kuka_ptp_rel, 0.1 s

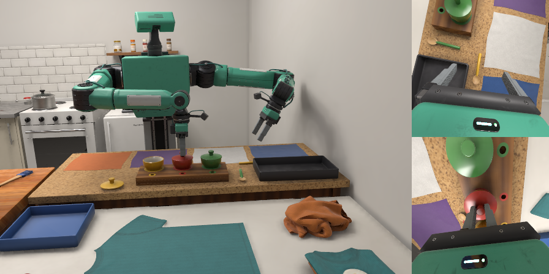R joints 85 7 -91 87 -96 88 -4, 558 81 97, 1 0 -100, 100 -10 1, 21. L joints 55 79 -57 105 112 -80 105, 492 407 130, -4 -50 -86, -100 10 -1, 110. Torso joints 661. Base. Camera 1919 -21 503, -96 14 -25, 15 99 -3

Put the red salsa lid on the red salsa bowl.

R: GRIP(49.8)
